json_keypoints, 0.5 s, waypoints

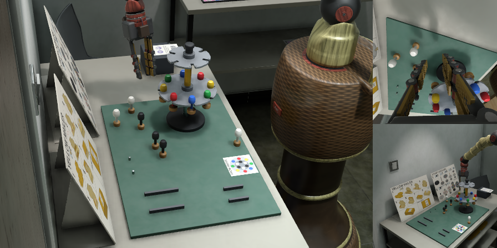R 646 -150 151, -9 25 -96, -96 -29 1, 34. Base. Camera 1054 1434 1146, -27 -76 -60, -95 31 4
{"arm": {"points": [657.0, -180.3, 267.0, 672.2, -142.4, 151.0, 620.6, -158.1, 151.6]}, "base": [0.0, 0.0, 0.000]}

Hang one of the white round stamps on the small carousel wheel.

{"arm": {"points": [779.5, -102.4, 228.0, 796.8, -65.2, 112.1, 744.7, -79.0, 112.4]}, "base": [0.1, 0.1, 0.000]}
